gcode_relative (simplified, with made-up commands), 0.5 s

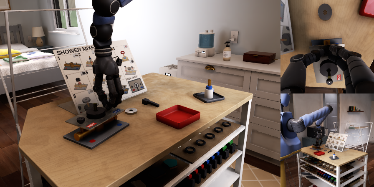R 783 40 90, -3 1 -100, -98 19 3, 12, tips 0 -20 175, 15 15 178, -15 14 177. Camera 233 694 420, 50 -80 -33, -85 -52 -4

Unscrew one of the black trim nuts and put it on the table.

G91 G1 X-1.4 Y2.0 Z-0.1 A-0.5 B0.1 C57.0 S0.0
